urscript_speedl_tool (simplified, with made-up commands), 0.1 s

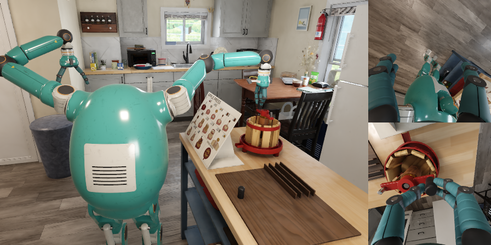R 407 353 1215, 2 100 4, -6 -4 100, 14, tips 0 -15 145, 12 16 146, -12 16 147. L -591 267 1255, 0 100 0, 76 0 65, 126, tips 0 75 145, 12 -74 147, -12 -74 147. Base. Camera 605, 0 36 93, 100 -1 0

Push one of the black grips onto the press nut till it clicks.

right: speedl(in_tool([0.000, -0.002, 0.048, 0.00, 0.00, 0.00]), a=5)
right: rq_move(254)
right: set_thumb([0.000, -0.020, 0.023])
right: set_index([0.000, 0.017, 0.013])
right: set_middle([0.000, 0.016, 0.014])
left: speedl(in_tool([0.000, 0.000, 0.000, 0.00, 0.00, 0.00]), a=5)
left: rq_move(0)
left: set_thumb([0.000, 0.000, 0.000])
left: set_index([0.000, 0.000, 0.000])
left: set_middle([0.000, 0.000, 0.000])
set_base([0.000, 0.000, 0.00])
